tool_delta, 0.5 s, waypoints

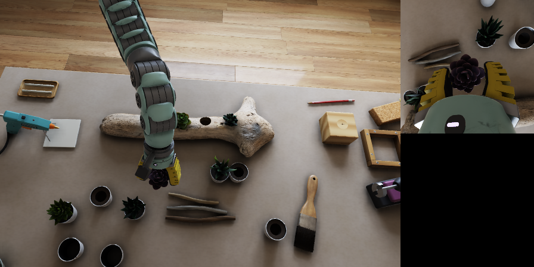R -78 684 199, -6 91 -41, -99 1 16, 57. Camera 812, 4 90 43, 100 -4 0

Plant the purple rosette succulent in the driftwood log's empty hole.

R514500469500500500496
